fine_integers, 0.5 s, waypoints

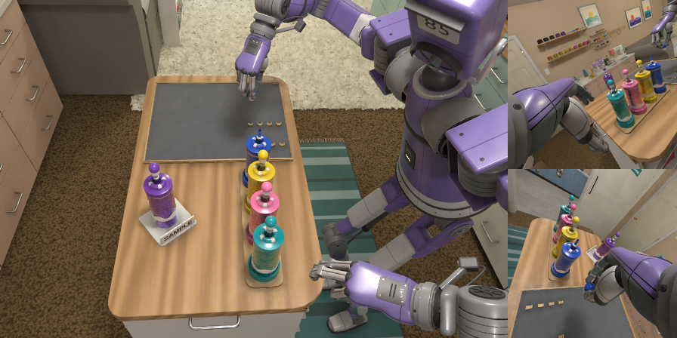R 409 -234 214, 0 0 -100, 68 73 0, 15, tips 14 31 125, 24 60 126, 6 61 125, -10 42 56. L 381 321 224, 21 -36 -91, -80 47 -37, 85, tips 15 4 124, 24 -97 125, 7 -97 125, -10 -40 66. Base. Camera 622 542 849, -18 -62 -76, -97 23 5
40879,-23399,21409,11444,29220,-5,1500,1428,3058,12461,2380,5976,12608,606,6141,12512,-986,4243,5587,38103,32124,22397,-14673,26798,-6718,8549,1505,364,12427,2363,-9684,12536,677,-9684,12526,-1024,-4033,6583,0,0,0

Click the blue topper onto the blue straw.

42478,-12638,25342,8845,30168,60,5,1616,4330,12131,2276,5348,12366,590,5641,12312,-982,4152,5651,38132,32158,22385,-14674,26800,-6737,8547,1511,355,12430,2360,-9700,12534,679,-9676,12529,-1022,-4033,6593,10,25,1
